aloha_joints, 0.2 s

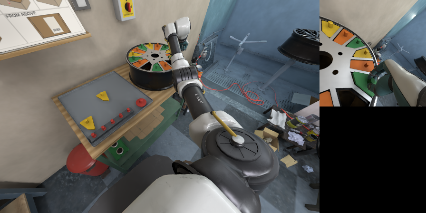R joints 72 35 41 -4 -79 28, 587 -649 993, 0 0 -100, 53 -85 0, 8, tips 15 34 124, 24 56 126, 6 59 125, -9 40 63, -21 38 55. Torso joints 281. Base. Head -40 49. Camera 95 -55 1371, 44 -42 -80, -63 -77 5
[1.263, 0.614, 0.709, -0.073, -1.371, 0.497, 0.08, 0.015, 0.034, 0.124, 0.024, 0.056, 0.126, 0.006, 0.059, 0.125, -0.009, 0.040, 0.063, -0.021, 0.038, 0.055, 0.281, 0.000, 0.000, 0.000, -0.690, 0.851]

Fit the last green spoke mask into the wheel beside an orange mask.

[1.258, 0.614, 0.700, -0.072, -1.359, 0.501, 0.00, 0.016, 0.046, 0.120, 0.022, 0.050, 0.123, 0.007, 0.054, 0.124, -0.009, 0.040, 0.063, -0.020, 0.038, 0.055, 0.281, 0.000, 0.000, 0.000, -0.689, 0.851]
